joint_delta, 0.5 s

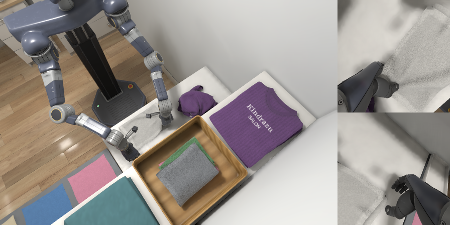R joints 16 65 -70 46 56 -69 23, 631 -117 85, -35 5 -94, 93 10 -34, 50, tips 15 15 124, 21 79 125, 4 79 125, -12 80 122, -28 82 109. L joints 11 53 -47 45 36 -88 8, 546 146 36, -60 13 -79, -77 16 61, 0, tips 17 -41 124, 22 -57 126, 4 -55 125, -12 -51 122, -28 -52 109. Torso joints 600. Base. Camera 959 -88 1286, -30 21 -93, 58 81 0

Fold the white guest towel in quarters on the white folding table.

R501499498504496502504501t500500500i500500500m500500500r500500500l500500500 L492508503486503503498521t498513501i499492500m500489501r500485500l500485500 B500500500
